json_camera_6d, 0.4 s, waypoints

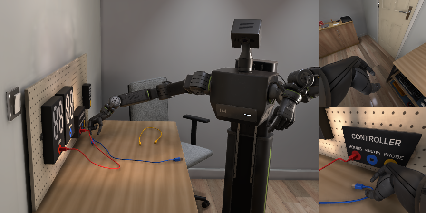R -340 137 1906, 2 93 -37, -100 0 -6, 13, tips 13 21 104, 13 57 105, 6 37 62, -8 34 55, -18 33 50. L 388 73 1287, -49 73 48, 13 -48 87, 13, tips 12 -21 104, 13 -57 105, 6 -36 62, -8 -34 55, -18 -32 50. Base. Camera 654, 3 -97 -24
{"right": {"position": [-0.340, 0.137, 1.906], "rotation": [0.062, -0.369, -0.927, -0.998, -0.003, -0.065], "gripper": 0.013, "thumb": [0.013, 0.021, 0.104], "index": [0.013, 0.057, 0.105], "middle": [0.006, 0.037, 0.062], "ring": [-0.008, 0.034, 0.055], "little": [-0.018, 0.033, 0.050]}, "left": {"position": [0.388, 0.073, 1.287], "rotation": [-0.863, -0.485, -0.142, 0.129, -0.482, 0.867], "gripper": 0.013, "thumb": [0.012, -0.021, 0.104], "index": [0.013, -0.057, 0.105], "middle": [0.006, -0.036, 0.062], "ring": [-0.008, -0.034, 0.055], "little": [-0.018, -0.032, 0.050]}, "base": [0.000, 0.000, 0.000]}

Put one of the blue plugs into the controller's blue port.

{"right": {"position": [-0.342, 0.141, 1.906], "rotation": [0.066, -0.368, -0.928, -0.998, -0.011, -0.067], "gripper": 0.013, "thumb": [0.013, 0.021, 0.104], "index": [0.013, 0.057, 0.105], "middle": [0.006, 0.037, 0.062], "ring": [-0.008, 0.034, 0.055], "little": [-0.018, 0.033, 0.050]}, "left": {"position": [0.388, 0.073, 1.287], "rotation": [-0.863, -0.485, -0.142, 0.129, -0.481, 0.867], "gripper": 0.013, "thumb": [0.012, -0.022, 0.105], "index": [0.012, -0.057, 0.105], "middle": [0.006, -0.036, 0.062], "ring": [-0.008, -0.035, 0.055], "little": [-0.018, -0.032, 0.049]}, "base": [0.000, 0.000, 0.000]}
